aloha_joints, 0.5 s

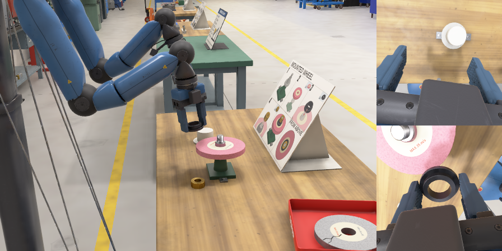R joints -1 14 105 1 -112 61, 527 -208 147, 12 1 -99, -86 -49 -11, 57. L joints -15 16 117 0 -111 9, 539 92 230, 36 -10 -93, -12 -99 6, 94. Torso joints 802. Base. Camera 444 -1521 597, 5 94 -33, 100 -6 -3
[-0.263, 0.276, 2.047, -0.001, -1.937, 0.155, 1.00, -0.012, 0.248, 1.839, 0.012, -1.962, 1.071, 0.61, 0.802, 0.000, 0.000, 0.000]

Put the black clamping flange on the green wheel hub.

[-0.263, 0.275, 2.050, -0.001, -1.938, 0.155, 1.00, 0.064, 0.505, 1.460, -0.002, -1.951, 1.229, 0.51, 0.802, 0.000, 0.000, 0.000]
